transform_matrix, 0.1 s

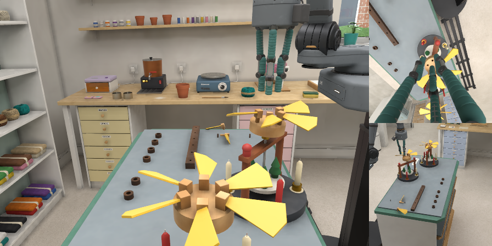R 392 284 1110, 1 1 -100, -96 -28 -1, 29. Base. Camera 526 959 1256, 11 -94 -33, -99 -10 -4
matrix: 0.278 -0.961 0.013 0.392 -0.961 -0.278 0.007 0.284 -0.004 -0.014 -1.000 1.110; gripper: 0.029
base: 0.000 0.000 0.000

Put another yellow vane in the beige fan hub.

matrix: 0.244 -0.970 -0.002 0.404 -0.970 -0.244 -0.005 0.233 0.004 0.003 -1.000 1.096
